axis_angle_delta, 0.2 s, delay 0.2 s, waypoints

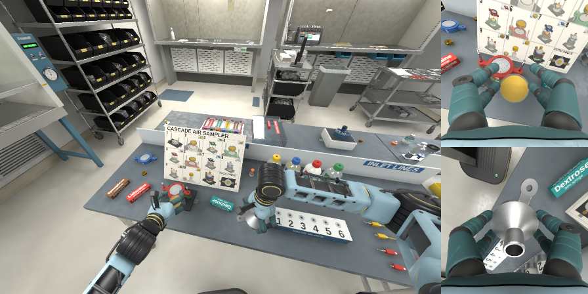R 343 -155 162, 0 0 -100, 95 31 -1, 65, tips 19 -41 131, 19 41 131, -19 40 131, -19 -40 131. L 451 149 155, 84 -19 -50, -13 -98 16, 47, tips 19 32 131, 19 -32 131, -19 -33 131, -19 33 131. Base. Camera 136 -4 699, 73 -7 -67, -10 -100 0

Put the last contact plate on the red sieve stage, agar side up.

right position: 0.0 -0.1 0.0; rotation: 0.17 -0.99 0.03 0.6; gripper: 5.0; thumb: -0.1 1.7 -0.2; index: 0.1 -2.8 -0.5; middle: 0.1 -2.7 -0.5; ring: 0.1 2.7 -0.5
left position: 0.0 -0.1 0.0; rotation: 0.87 -0.24 -0.43 0.4; gripper: 4.8; thumb: 0.0 0.0 0.0; index: 0.0 0.0 0.0; middle: 0.0 1.0 -0.1; ring: 0.0 -0.9 -0.2
base: 0.0 3.2 0.1
